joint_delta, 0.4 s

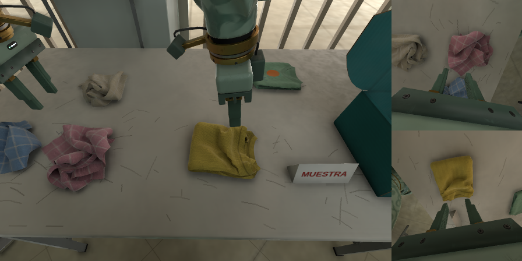R joints 143 15 -115 105 -88 97 -39, 463 -75 151, -1 -19 -98, 100 -7 0, 39. L joints 120 61 -89 107 145 -126 -6, 503 317 156, 0 0 -100, -99 11 0, 40. Torso joints 186. Base. Head 0 52. Camera 213 0 410, 62 0 -79, 0 -100 0

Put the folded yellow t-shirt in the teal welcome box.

R492455499470498507663500 L511518487495500494539500 B500500500
